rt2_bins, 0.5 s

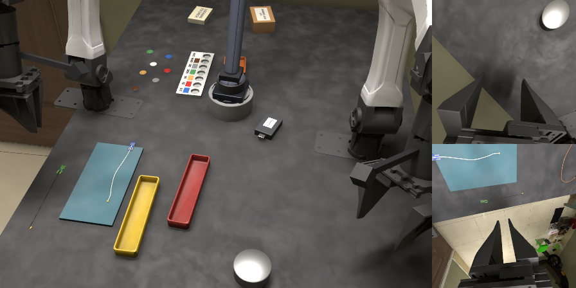R 305 -275 148, 27 -4 -96, 94 21 26, 18. L 359 309 129, 29 -3 -96, -73 -65 -20, 75. Camera 813 191 688, -69 -19 -69, -26 96 0

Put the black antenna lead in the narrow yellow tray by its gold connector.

0 150 129 115 99 125 194 194 128 128 128 128 128 128 0
